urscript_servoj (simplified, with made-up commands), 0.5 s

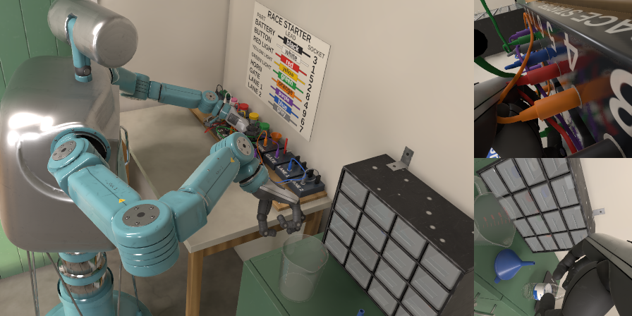R joints 126 68 -111 126 56 -85 43, 476 -371 296, 5 -50 -87, 100 9 0, 12, tips 17 28 107, 17 66 108, 7 43 74. L joints 36 49 -35 64 127 -23 -147, 641 427 61, 85 25 -47, -30 95 -4, 0, tips 15 -35 106, 18 -56 109, 7 -45 62. Torso joints 315. Base. Camera 174 -1029 994, 22 79 -58, 98 -20 9
right: servoj([2.1975, 1.1913, -1.9331, 2.2053, 0.9791, -1.4902, 0.7481])
right: rq_move(223)
right: set_thumb([0.017, 0.028, 0.107])
right: set_index([0.017, 0.066, 0.108])
right: set_middle([0.007, 0.043, 0.074])
left: servoj([0.6262, 0.8548, -0.6083, 1.1113, 2.2169, -0.4087, -2.5628])
left: rq_move(254)
left: set_thumb([0.015, -0.035, 0.106])
left: set_index([0.018, -0.056, 0.109])
left: set_middle([0.007, -0.045, 0.062])
set_torso([0.315])
set_base([0.000, 0.000, 0.0000])

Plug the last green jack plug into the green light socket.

right: servoj([2.1977, 1.1839, -1.9318, 2.2002, 0.9821, -1.4918, 0.7488])
right: set_index([0.017, 0.067, 0.108])
left: servoj([0.6040, 0.8115, -0.5672, 1.0618, 2.2257, -0.4369, -2.6332])
left: rq_move(255)
left: set_thumb([0.019, -0.050, 0.098])
left: set_index([0.023, -0.040, 0.098])
set_torso([0.314])
set_base([0.000, 0.000, 0.0002])
